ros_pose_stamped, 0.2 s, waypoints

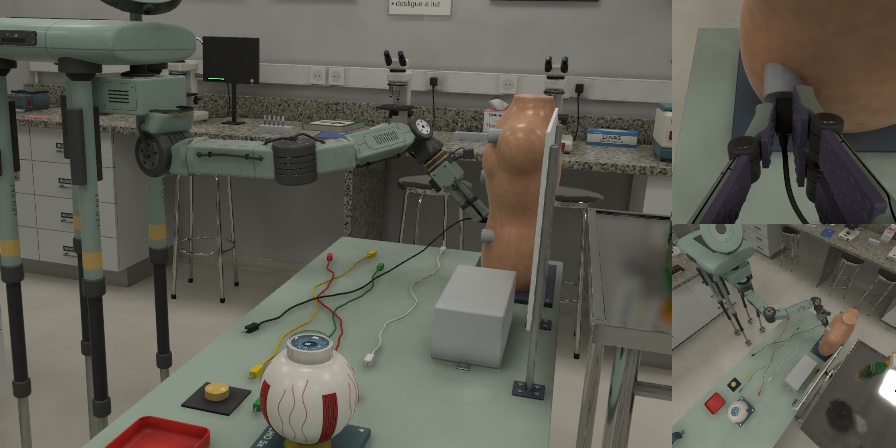R 942 243 893, 70 1 -72, 1 -100 0, 12. Base. Camera 1152 -1489 1294, -31 92 -25, 95 32 3
pose: {position: {x: 0.9425, y: 0.2425, z: 0.8933}, orientation: {x: -0.927, y: -0.005, z: -0.375, w: 0.004}}
gripper: {position: 0.0119}
base: {forward: 0.0000, left: 0.0000, turn_left: 0.000}

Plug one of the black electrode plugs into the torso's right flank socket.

pose: {position: {x: 0.9415, y: 0.2428, z: 0.8932}, orientation: {x: -0.927, y: -0.005, z: -0.375, w: 0.004}}
gripper: {position: 0.0261}
base: {forward: -0.0002, left: 0.0000, turn_left: 0.000}
